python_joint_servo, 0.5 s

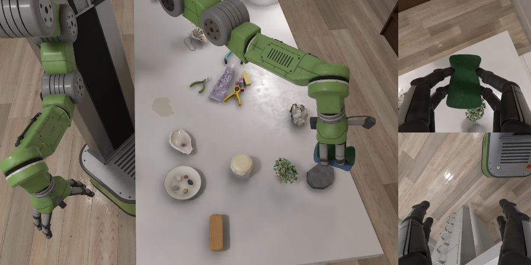R joints 49 -43 69 86 121 147 -18, 272 -416 24, 0 0 -100, 0 100 0, 126, tips 18 -74 147, 18 74 147, -18 74 147, -18 -74 147. L joints -10 55 23 22 141 98 -90, 774 119 137, 34 10 -94, 34 -94 2, 38, tips 18 27 146, 18 -27 146, -18 -28 146, -18 27 146. Torso joints 605. Camera 774 -436 886, -36 43 -83, 78 62 -2
right.servo_j([0.853, -0.745, 1.211, 1.495, 2.105, 2.566, -0.319])
right.gripper.move(0.126)
right.move_thumb(0.018, -0.074, 0.147)
right.move_index(0.018, 0.074, 0.147)
right.move_middle(-0.018, 0.074, 0.147)
right.move_ring(-0.018, -0.074, 0.147)
left.servo_j([-0.168, 0.956, 0.405, 0.390, 2.463, 1.713, -1.575])
left.gripper.move(0.038)
left.move_thumb(0.018, 0.027, 0.146)
left.move_index(0.018, -0.027, 0.146)
left.move_middle(-0.018, -0.028, 0.146)
left.move_ring(-0.018, 0.027, 0.146)
torso.move(0.605)

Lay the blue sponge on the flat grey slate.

left.servo_j([-0.170, 0.998, 0.194, 0.383, 2.542, 1.481, -1.449])
left.gripper.move(0.024)
left.move_thumb(0.018, 0.023, 0.145)
left.move_index(0.018, -0.021, 0.145)
left.move_middle(-0.018, -0.020, 0.145)
left.move_ring(-0.018, 0.020, 0.145)
